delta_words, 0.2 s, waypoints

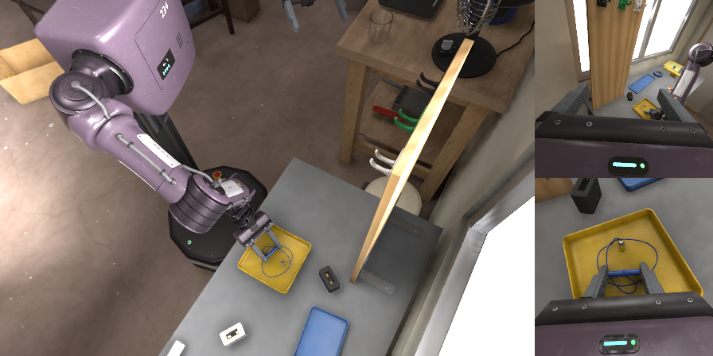R -110 1095 327, 48 69 -53, -74 0 -68, 49. L 57 605 736, 23 26 -94, -96 -9 -26, 110. Camera 1117, -10 88 47, 99 11 0

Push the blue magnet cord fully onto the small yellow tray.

R left 1 near 1 open 17 L right 0 tipaway 0
